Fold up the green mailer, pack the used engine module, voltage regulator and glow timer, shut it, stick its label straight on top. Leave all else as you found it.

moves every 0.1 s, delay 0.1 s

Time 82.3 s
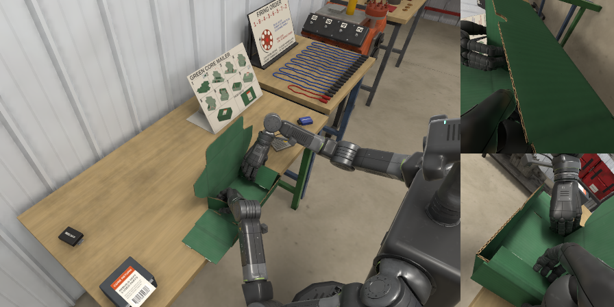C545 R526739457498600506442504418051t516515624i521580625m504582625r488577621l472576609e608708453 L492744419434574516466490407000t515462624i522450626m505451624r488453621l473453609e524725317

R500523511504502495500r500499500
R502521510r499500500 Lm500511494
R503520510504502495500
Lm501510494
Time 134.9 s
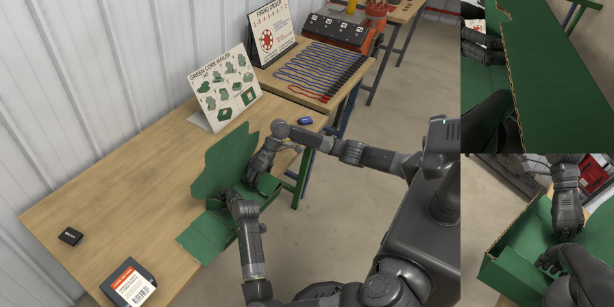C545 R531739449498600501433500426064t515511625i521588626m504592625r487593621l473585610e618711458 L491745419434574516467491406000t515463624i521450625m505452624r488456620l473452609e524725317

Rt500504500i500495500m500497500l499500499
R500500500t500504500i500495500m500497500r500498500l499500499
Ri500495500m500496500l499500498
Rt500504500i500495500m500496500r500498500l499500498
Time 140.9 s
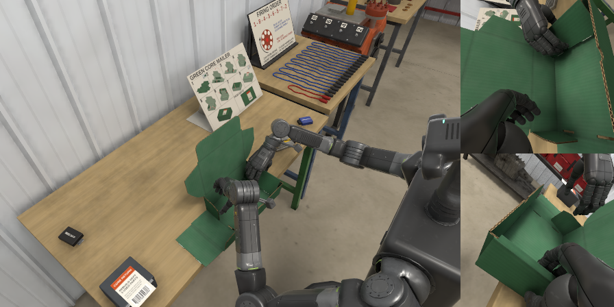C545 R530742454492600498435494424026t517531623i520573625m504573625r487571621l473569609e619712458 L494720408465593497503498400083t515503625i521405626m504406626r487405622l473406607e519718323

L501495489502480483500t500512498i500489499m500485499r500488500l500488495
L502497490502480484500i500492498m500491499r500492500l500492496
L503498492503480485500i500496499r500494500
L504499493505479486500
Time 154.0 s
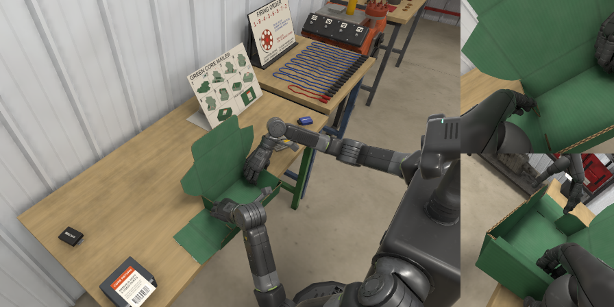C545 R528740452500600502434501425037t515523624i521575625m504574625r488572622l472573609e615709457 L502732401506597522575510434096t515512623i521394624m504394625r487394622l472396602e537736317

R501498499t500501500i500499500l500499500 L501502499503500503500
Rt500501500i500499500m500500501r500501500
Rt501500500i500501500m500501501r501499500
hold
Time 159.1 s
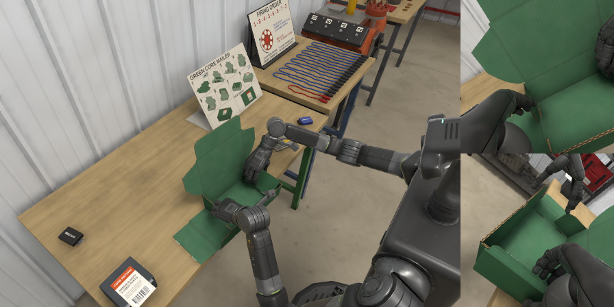C545 R528739452500600502434501425039t515521624i521575625m504575626r488571622l472571609e615709457 L501728401505597523575512434096t515512623i521394624m504394625r487394622l472396602e535735319

L492490507
hold
hold
hold
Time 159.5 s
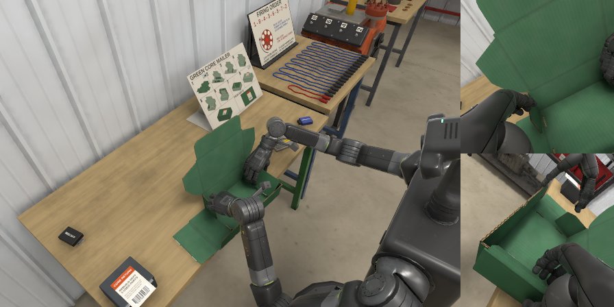C545 R528739452500600502434501425039t515521624i521575625m504575626r488571622l472571609e615709457 L499725404506597522574510434096t515512623i521394624m504394625r487394622l472396602e533732321

L500499500
hold
Lt501503499i500496498m500499499
Lt500510496i500488494m500493496r500496498l499498499
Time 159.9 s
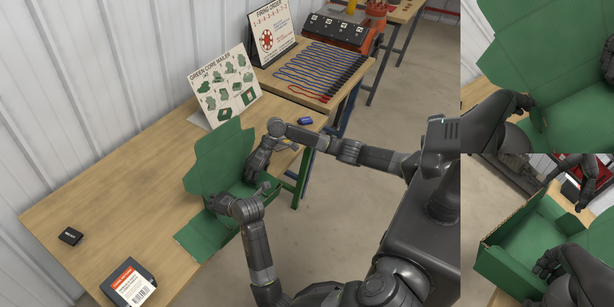C545 R528739452500600502434501425039t515521624i521575625m504575626r488571622l472571609e615709457 L499725404506597522574511434096t515513622i521394624m504394625r487394622l472396602e533732321

Lt501517491i500483490m500488492r501492495l499493495
Lt500519487i500479485m500481487r500482488l498487490
Lt498513489m500486490r500481486l499485487
Lt500507493i500490490m500488491l498486486
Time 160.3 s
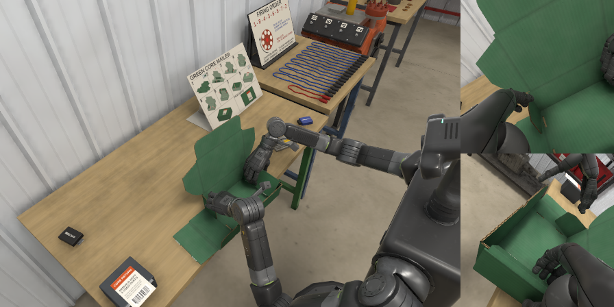C545 R528739452500600502434501425039t515521624i521575625m504575626r488571622l472571609e615709457 L499725404506597522574511434096t515533610i521374612m504375613r487377611l471384593e533732321

Lt500503496i500496495r500493493
Lr500497497l499496495
L501499500500499500500l499497496
L502500504498493499500l499497496
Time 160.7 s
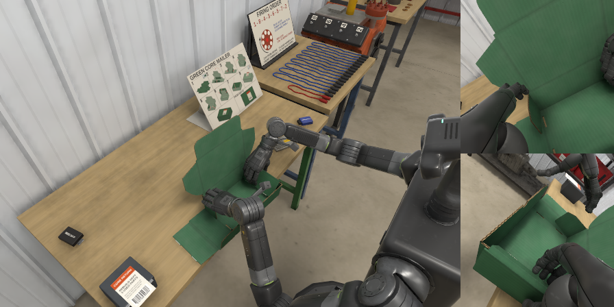C545 R528739452500600502434501425039t515521624i521575625m504575626r488571622l472571609e615709457 L499725404506597522574511434096t515536606i521370607m504369608r487370605l470378587e533732321

L504502510496486497500e497494516
L505503515495482496500e491488517
L504504515495480496500e487483515
L503504514495481497500e488483517
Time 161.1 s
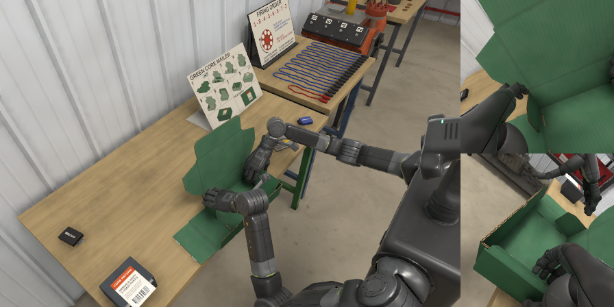C545 R528739452500600502434501425040t515521625i521575625m504575626r488571622l472571609e615709457 L500726409507598518588503453096t515536606i521370607m504369608r487370604l470377586e530728328

L503505513495482497500e491485518
L503506509497488498500e494490511
L502506503e495494501
L501506498500499501500e496498494
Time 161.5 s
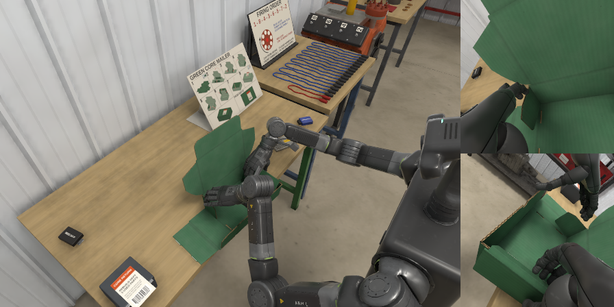C545 R528739452500600502434501425040t515521625i521575625m504575626r488571622l472571609e615709457 L501729413507599514595498469096t515536606i521370607m504369608r487370604l470377586e527724332

L502506497e496499493
L503505497501500501500e498501494
L503504497501500502500
L503504496m500502501
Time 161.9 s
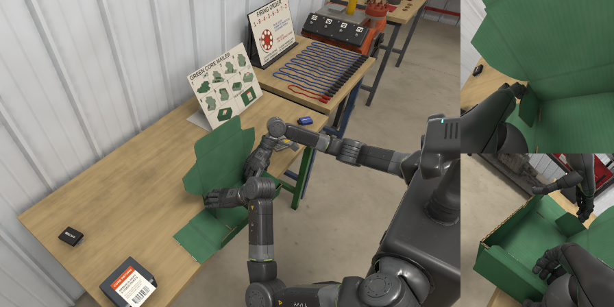C545 R528739452500600502434501425040t515520625i521575625m504575626r488571622l472571609e615709457 L501731412505599515595500469096t515536606i521370607m504368607r487370604l470377586e526724329

L504504496500500501500
Lm499504502
Lm499505502
L501501499m499505503
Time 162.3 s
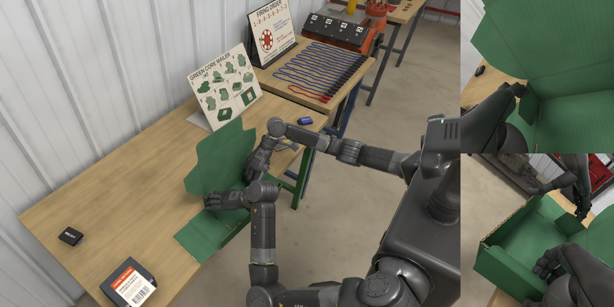C545 R528739452500600502434501425040t515520625i521575625m504575626r488571622l472571609e615709457 L502732411502599516595503469096t515536606i521370607m505367607r487370604l470377586e526725328

Lm499505503
Lm499505503
L502503498
L502504498500500500500m498506503
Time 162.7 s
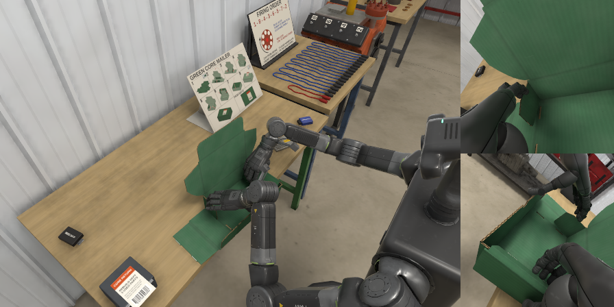C545 R528739452500600502434501425040t515520625i521575625m504575626r488571622l472571609e615709457 L502732411502599516595503469096t515536606i521370607m505368607r487370604l470377586e527725328

L502505498
L502506498500500500500
L502507498m499505504
L502508498m499505504
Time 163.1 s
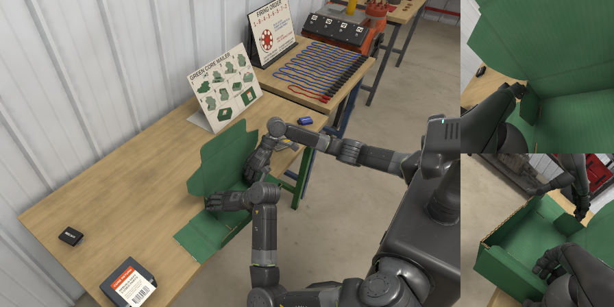C545 R529739452500600502434501425040t515520625i521575625m504575626r488571622l472571609e615709457 L503733411500599516595505469096t515537606i521370607m504369607r487370604l470377585e527726326

L502508498500500500500
L502509497
Lm500506504
hold
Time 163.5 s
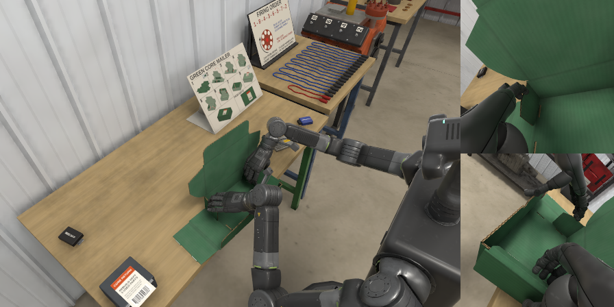C545 R529739452500600502434501425040t515520625i521575625m504575626r488571622l472571609e615709457 L503734410499598517595506470096t515537606i521370607m504369608r487370604l470377585e528727325

L501508499
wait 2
L501511499500500502500
L500513499501500506500t499499501
L500516499502500509500m500506503
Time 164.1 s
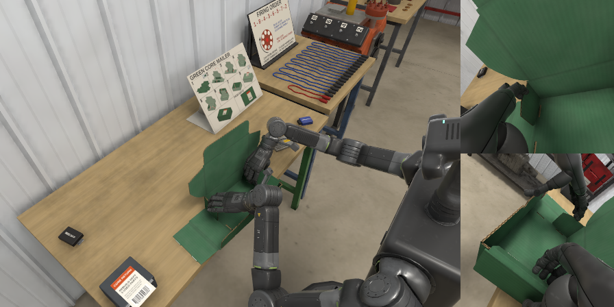C545 R529739452500600502434501425040t515520625i521575625m504575626r488571622l472571609e615709457 L503733410495598519595510470096t515537606i521370607m504370609r487370604l470377585e528727325

L499519500503500510500
L498523500503500511500
L497526500502500511500m500503502
L496530501502500512500
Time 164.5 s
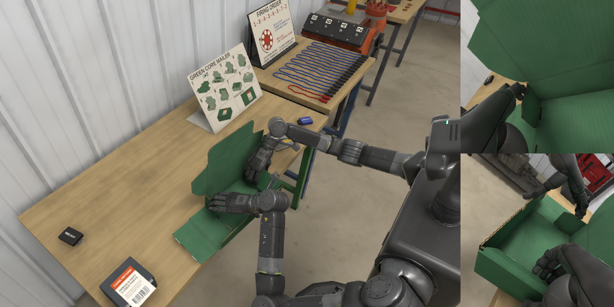C545 R529739451499600502434501425039t515520625i521575625m504574626r488571622l472571609e615709457 L504733410485596523593522470096t516537606i521370607m504372609r487370604l470376585e529729321

L494533502502499512500m500502502
L496502502500500499500m500503503
L495499503500500498500t499498501
Lm500501501
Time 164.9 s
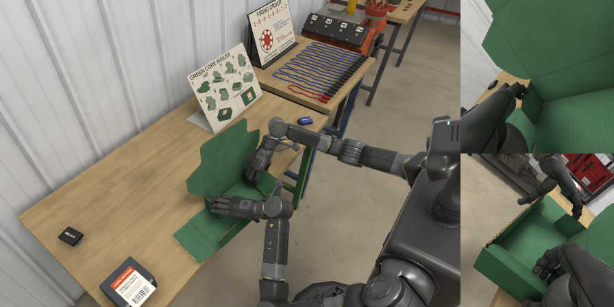C545 R528740452500600502434501425040t515520625i521575625m504574626r488571622l472571609e614709457 L502733412483595525592525470096t514536606i521370607m504373610r487369604l470376585e529730322

Lm500497498
Lt501500500
hold
hold
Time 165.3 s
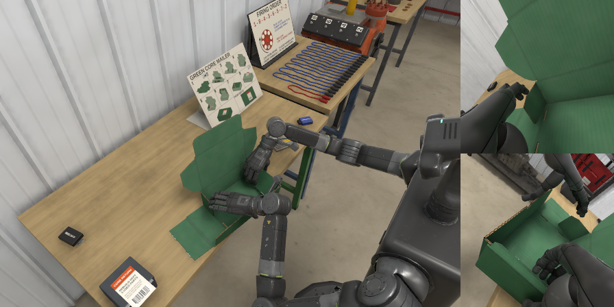C545 R529739452500600502434501425040t515520625i521576625m504574626r488571622l472571609e615709458 L503733411480595525591527470096t515535607i521370607m504370608r487369604l470376585e530730321

R500500500 L499491500499500498500t500501500
L499483500498501496500
L496480502496502491500
L493485504494503487500e488482518
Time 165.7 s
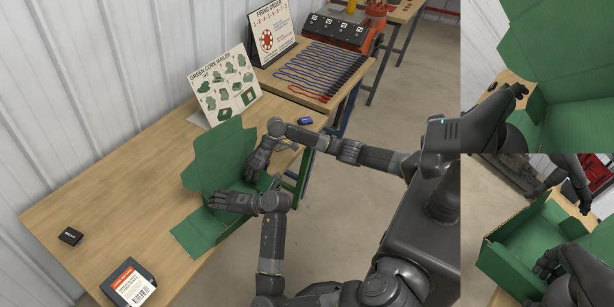C545 R528739452500600502434501425040t515520625i521576625m504574626r488571622l472571609e615709457 L503729411484596524592523468096t515536607i521370607m504370608r487369604l470376585e528728324

L491490507493504485500
L490495508494503486500
L492502508496502491500
L494507506498501496500
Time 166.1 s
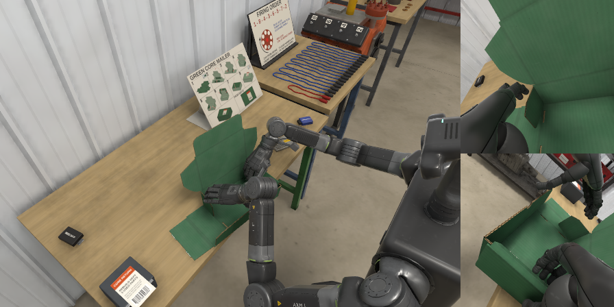C545 R528739452500600502434501425040t515520625i521576625m504574626r488571622l472571609e615709457 L499726414506599515593500463096t515536607i521370607m504370608r487369604l470376585e524721331

L497509503
L499508500
L502506498501500501500
L502505497501500502500
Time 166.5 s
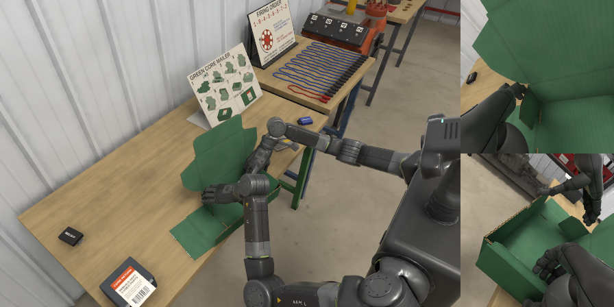C545 R529739452500600502434501425040t515520625i521576625m504574626r488571622l472571609e615709457 L499730415507599514593499463096t515536607i521370607m504370608r487369604l470376585e525722331

L502504497
L503504497501500502500
L504504496
L504504496500500501500
